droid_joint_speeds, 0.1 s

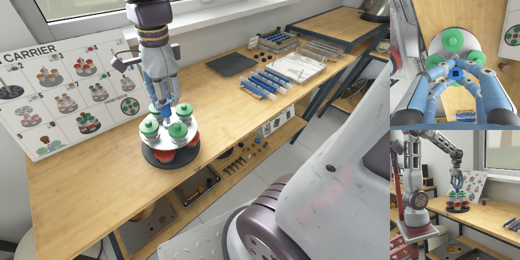R joints -15 -2 123 0 58 5, 658 94 182, 0 0 -100, 99 16 0, 1, tips 20 -7 146, 18 11 146, -18 9 145, -18 -6 145. Torso joints 352. Base. Camera 304 159 462, 62 -26 -74, -39 -92 0

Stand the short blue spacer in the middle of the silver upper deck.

[-0.01, 0.10, 0.17, 0.00, -0.28, 0.01, 1.00, 0.000, 0.000, 0.000, 0.000, 0.000, 0.000, 0.000, 0.000, 0.000, 0.000, 0.000, 0.000, 0.000, 0.000, 0.000, 0.00]
